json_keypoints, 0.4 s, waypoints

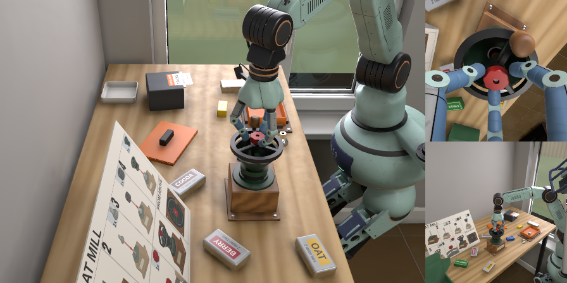R 429 270 196, 0 0 -100, -97 23 0, 34, tips 0 -24 146, 23 14 147, -21 9 146. Base. Camera 725 1062 792, -19 -78 -59, -98 22 3
{"arm": {"points": [429.9, 269.7, 316.0, 455.7, 264.1, 195.9, 403.2, 276.5, 196.2], "thumb": [0.0, -24.5, 146.4], "index": [23.5, 13.6, 146.6], "middle": [-21.3, 9.2, 146.2]}, "base": [0.0, 0.0, 0.000]}

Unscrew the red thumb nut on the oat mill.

{"arm": {"points": [429.3, 270.0, 319.6, 442.6, 243.4, 199.5, 415.0, 296.8, 199.7], "thumb": [0.0, -28.3, 146.6], "index": [23.6, 14.1, 146.6], "middle": [-24.2, 14.0, 146.2]}, "base": [0.0, 0.2, 0.000]}
